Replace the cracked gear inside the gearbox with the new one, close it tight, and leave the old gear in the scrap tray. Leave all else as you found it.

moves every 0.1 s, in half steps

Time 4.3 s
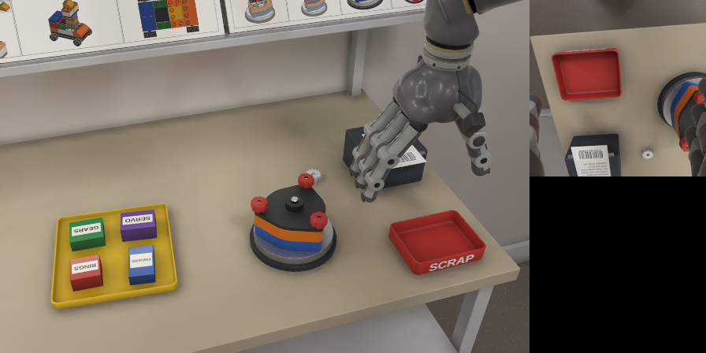C537 R557629425500600500402500481152t500408676i530590678m500590678r470590678e585520339

hold
B505500500
B518500500
B532500500
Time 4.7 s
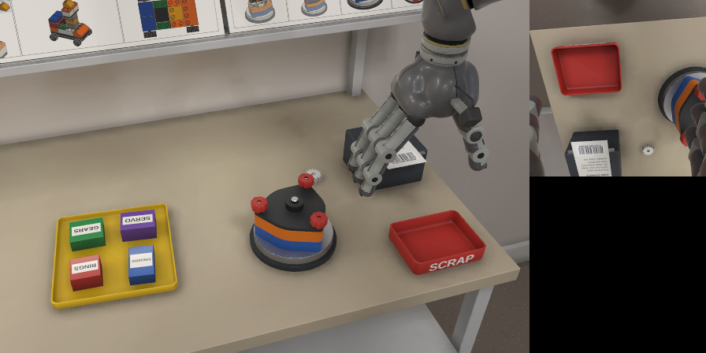C537 R557629430500600500402500481152t500408676i530590678m500590678r470590678e584520342

B538500499
B532500499
B519500500
hold
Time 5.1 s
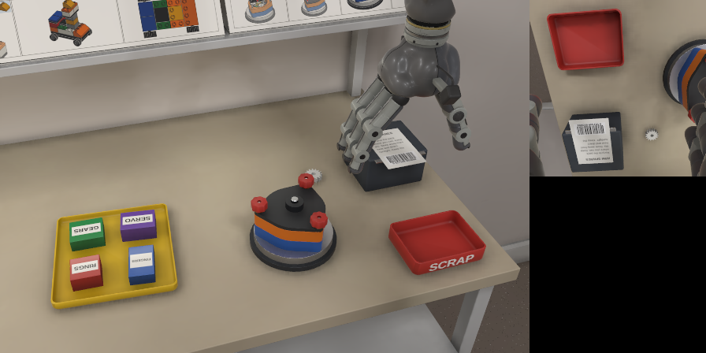C537 R554630442500600500402500481152t500408676i530590678m500590678r470590678e582520356

hold
hold
hold
hold
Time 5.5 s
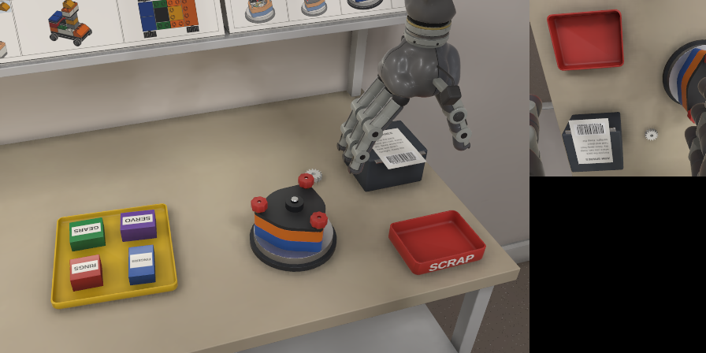C537 R554629442500600500402500481152t500408676i530590678m500590678r470590678e582520356

hold
hold
Ri500507497r500507497
Ri500517491r500517491
Ri500523487r500523487
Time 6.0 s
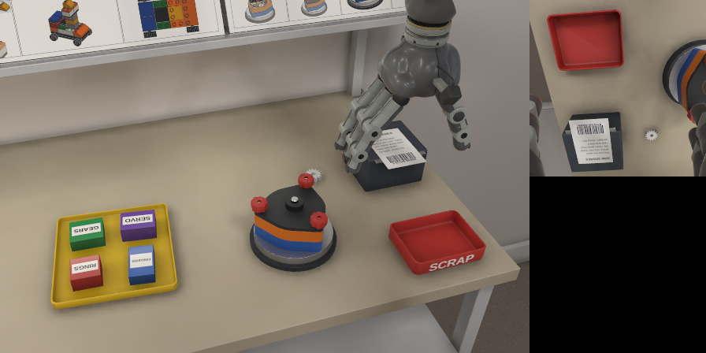C537 R554629442500600500402500481152t500408676i530597675m500590678r470597675e582520356

Ri500522486r500522486
Ri500516489r500516489
Ri500511492r500511492
Ri500507494r500507494
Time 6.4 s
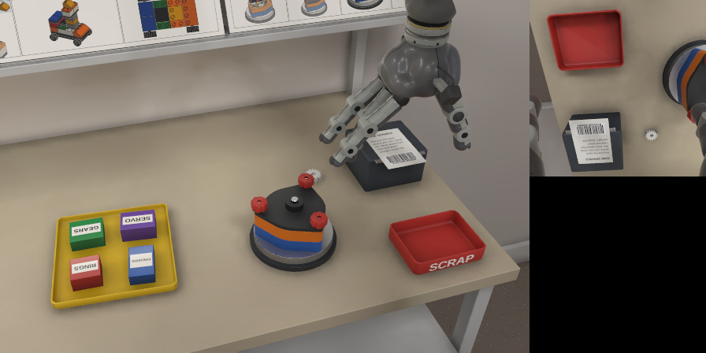C537 R554629442500600500402500481152t500407676i530621660m500590678r470621660e582520356

hold
R494498500
R468492502500502500500
R436488505500504500500
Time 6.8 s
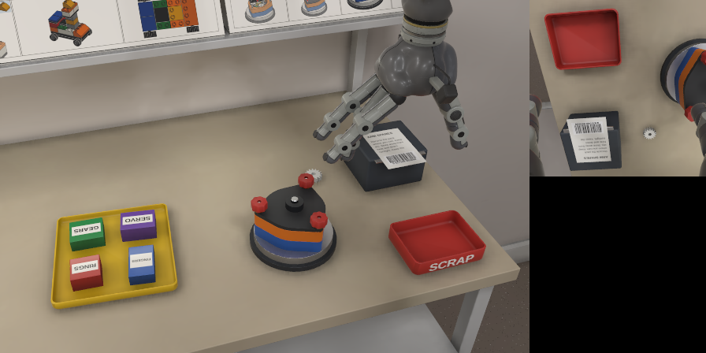C537 R552629442500600500402500482152t500407676i530624657m500590678r470624657e581520356

R412492508500504500500
R398500509500506500500
R392508507500506500500
R392514507500504500500
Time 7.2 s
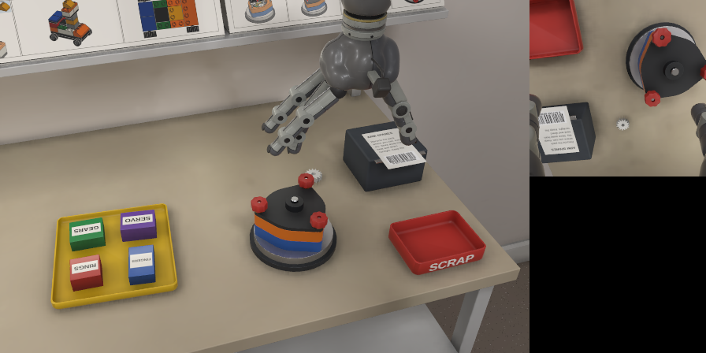C537 R530628444500600500401500486152t500407676i530624657m500590678r470624657e573525362

R394520509500504500500
R394526511502506502500
R392532509502506502500
R396538507502506502500
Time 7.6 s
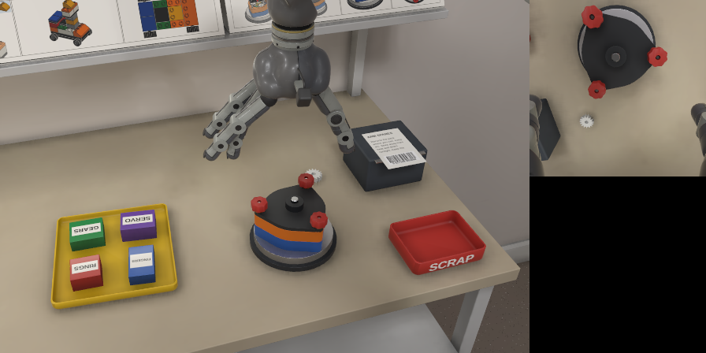C537 R506634446501600500400501490152t500407676i530624657m500590678r470624657e562533371

R410542507500504502500
R432540505500502502500
R466524504
R492506502502500502500
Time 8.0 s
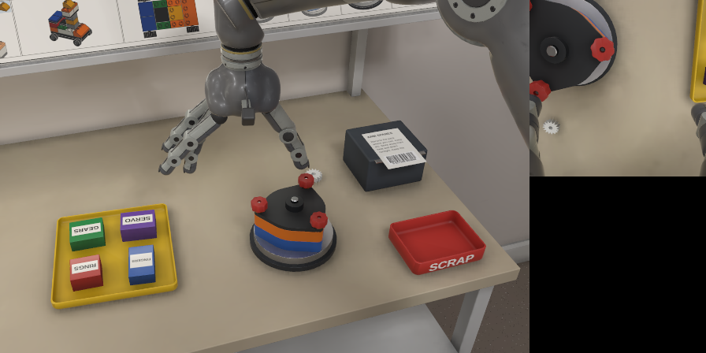C537 R491642447501600499400501493152t500407676i530624657m500590678r470624657e552542376

hold
hold
hold
R500504500
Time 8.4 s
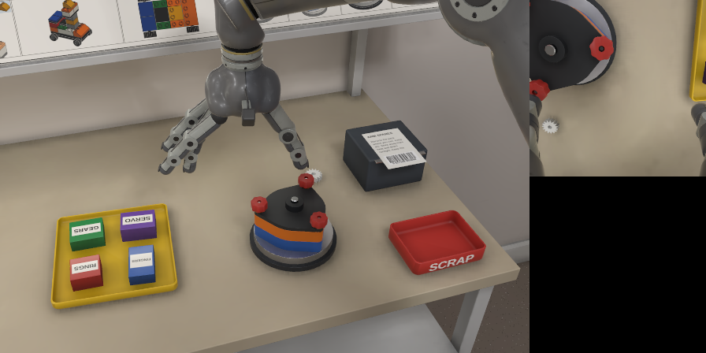C537 R491642447500600500400500493152t500407676i530624657m500590678r470624657e553541376

R500526500
R500548496
R511538481
R525514471
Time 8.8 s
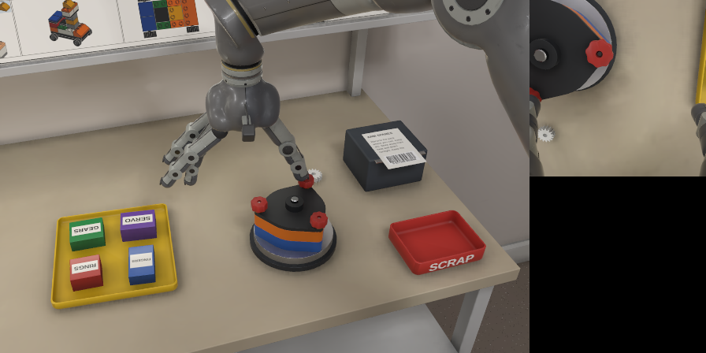C537 R492648446501600500400501492152t500407676i530624657m500590678r470624657e552542377

R540510490
R541510522
R516508545
R484506549t500501501
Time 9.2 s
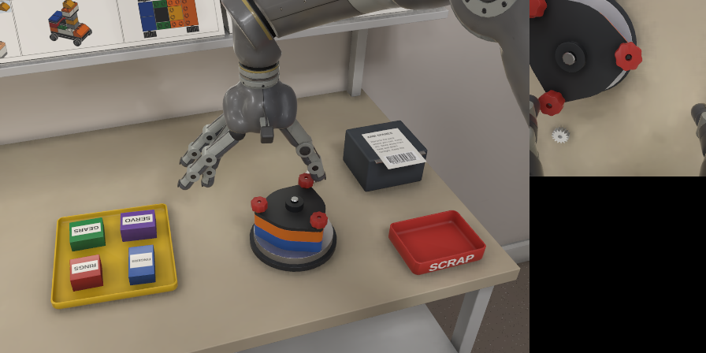C537 R498648448502600500400502493152t500405675i530624657m500590678r470624657e554542378

R457504522
R449502487t500505502
R470498457t500508504
R499502442t500511505
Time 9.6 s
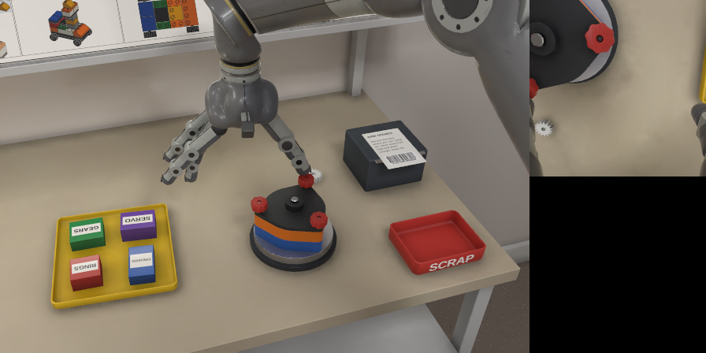C537 R491648449502600500400502492152t500402673i530624657m500590678r470624657e551545378

R532504462t500510505
R550506495t500510504
R537508528t500508503
R512510547
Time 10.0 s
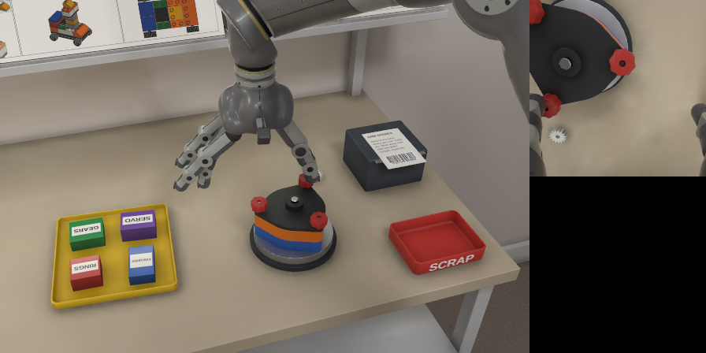C537 R497647446502600501400502492152t500411677i530624657m500590678r470624657e554540376

R478512543t500502500
R455512520t500501500
R457508482
R476506455
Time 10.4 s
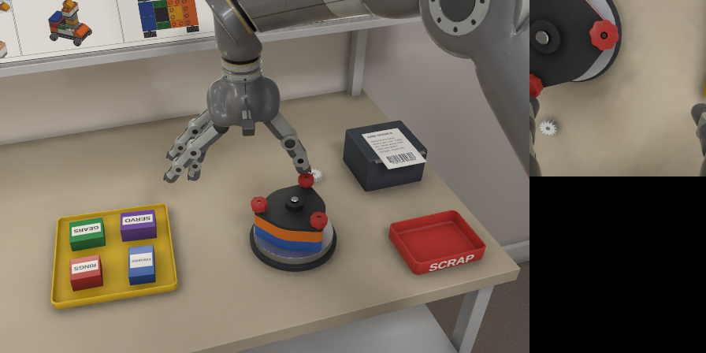C537 R491648450503600500400503493152t500405674i530624657m500590678r470624657e550546379

R512504451t500507503
R541506470
R546506506t500506503
R536508534
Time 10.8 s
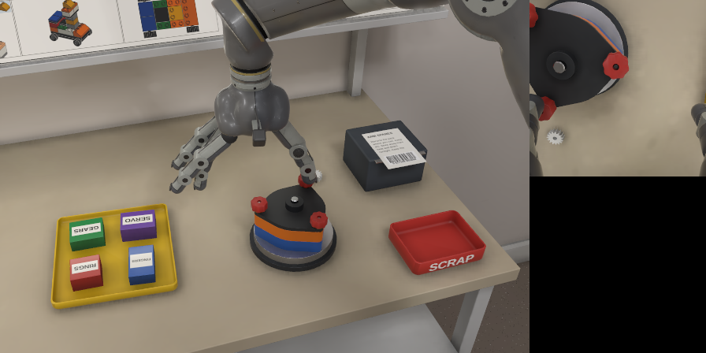C537 R496647445502600501400502492152t500411677i530624657m500590678r470624657e554540375

R502510548t500501502
R472510541t500501501
R456510510t500501501
R459508476
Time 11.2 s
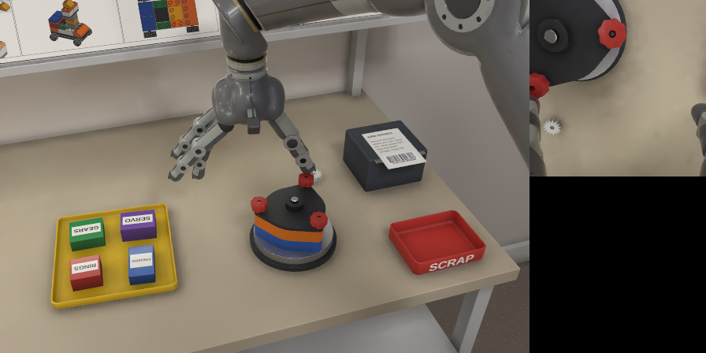C537 R493648451503600500400503493152t500404675i530624657m500590678r470624657e551546380

R484504453t500507503
R517506449t500509503
R543506478
R549508512t500507503
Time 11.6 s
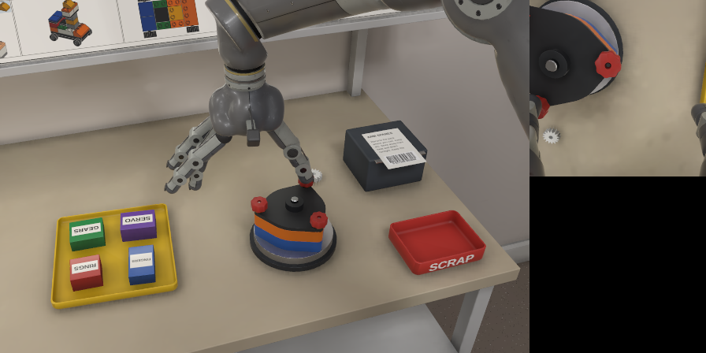C537 R495647444502600501400502491152t500409676i530624657m500590678r470624657e553540375

R526510537
R499510550t500501501
R468510534t500501500
R452510504t500501500
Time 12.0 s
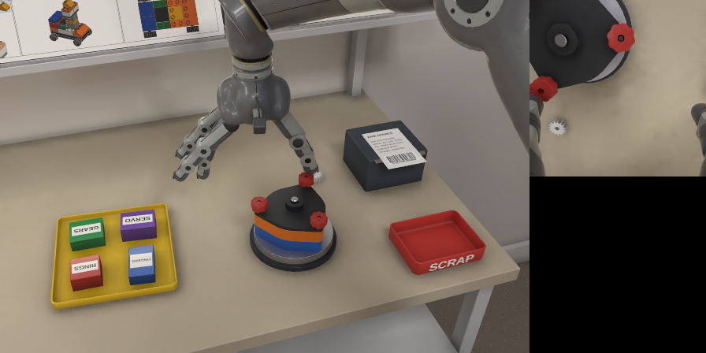C537 R495647451503600500400503494152t500407676i530624657m500590678r470624657e552545379

R464508470
R489506450
R524504457t500507503
R547506484t500507503
